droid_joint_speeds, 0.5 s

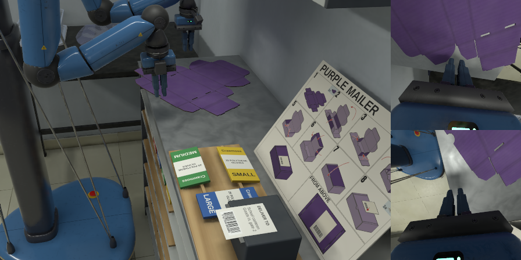R joints -10 -14 129 0 -112 100, 339 -169 82, 5 1 -100, 100 1 5, 12. L joints -6 13 100 0 -112 97, 502 170 82, 1 -1 -100, -100 -1 -1, 12. Torso joints 750. Base. Camera 170 -1210 637, 22 81 -55, 97 -24 4

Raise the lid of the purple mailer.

[0.14, 0.43, -0.56, 0.01, 0.05, -0.78, 0.87, 0.05, -0.31, 0.20, -0.01, 0.10, 0.76, 0.87, 0.000, 0.000, 0.000, 0.000]
